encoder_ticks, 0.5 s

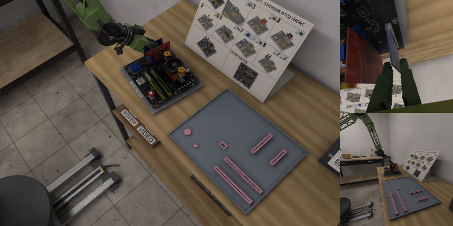R joints -19 57 107 1 -29 -1, 958 306 72, 67 22 -71, -32 95 -1, 15. Torso joints 806. Base. Camera 880 -512 850, 6 53 -84, 97 -23 -8
1832,2697,3262,2063,1721,2035,15,806,0,0,2048

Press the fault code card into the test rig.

1833,2605,3313,2054,1761,2045,14,806,0,0,2048
